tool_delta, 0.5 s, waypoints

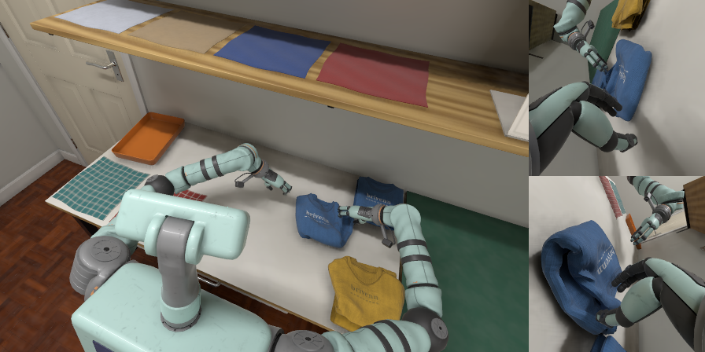R 333 777 525, -5 93 37, -91 -20 37, 42, tips 13 12 105, 17 66 105, 4 66 105. L 87 755 623, 21 94 26, -92 10 37, 41, tips 13 -12 104, 17 -66 105, 3 -66 105. Base. Camera 1641, 4 74 67, 100 -5 0

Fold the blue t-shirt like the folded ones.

R494499483506500498501t500499500i500501500m500500500 L500500500500500500501t500500500i500500500m500500500 B500500500
